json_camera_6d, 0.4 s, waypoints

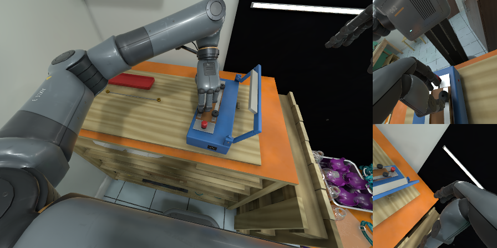R 389 -165 328, 0 61 80, -7 -79 60, 96, tips 17 -13 122, 29 106 123, 6 107 125, -18 107 121. L 53 -73 487, 0 60 80, -10 -79 60, 29, tips 17 -24 124, 26 -70 125, 6 -70 125, -13 -40 67. Base. Camera 482, 0 -60 -80
{"right": {"position": [0.389, -0.165, 0.328], "rotation": [-0.998, 0.054, -0.037, -0.065, -0.794, 0.605], "gripper": 0.096, "thumb": [0.017, -0.013, 0.122], "index": [0.029, 0.106, 0.123], "middle": [0.006, 0.107, 0.125], "ring": [-0.018, 0.107, 0.121]}, "left": {"position": [0.053, -0.073, 0.487], "rotation": [-0.995, 0.085, -0.061, -0.104, -0.793, 0.600], "gripper": 0.029, "thumb": [0.017, -0.024, 0.124], "index": [0.026, -0.070, 0.125], "middle": [0.006, -0.070, 0.125], "ring": [-0.013, -0.040, 0.067]}, "base": [0.000, 0.000, 0.000]}

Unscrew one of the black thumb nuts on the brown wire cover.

{"right": {"position": [0.390, -0.165, 0.328], "rotation": [-0.998, 0.053, -0.037, -0.065, -0.794, 0.605], "gripper": 0.096, "thumb": [0.017, -0.013, 0.122], "index": [0.029, 0.106, 0.124], "middle": [0.006, 0.107, 0.125], "ring": [-0.018, 0.107, 0.121]}, "left": {"position": [0.051, -0.055, 0.510], "rotation": [-0.994, 0.087, -0.062, -0.107, -0.793, 0.599], "gripper": 0.029, "thumb": [0.017, -0.024, 0.123], "index": [0.025, -0.069, 0.125], "middle": [0.006, -0.070, 0.125], "ring": [-0.013, -0.040, 0.067]}, "base": [0.000, 0.000, -0.001]}
